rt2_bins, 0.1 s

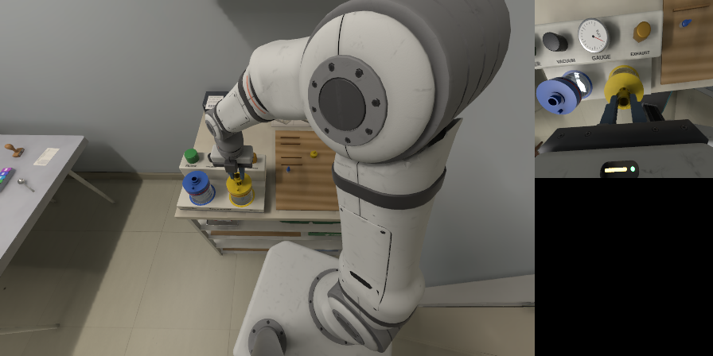R 291 388 176, 0 -1 -100, 30 -96 0, 21. Base. Head 20 57. Camera -11 174 717, 51 19 -84, 35 -94 0

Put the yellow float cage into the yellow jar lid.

0 128 128 126 128 128 128 254 128 128 128 128 128
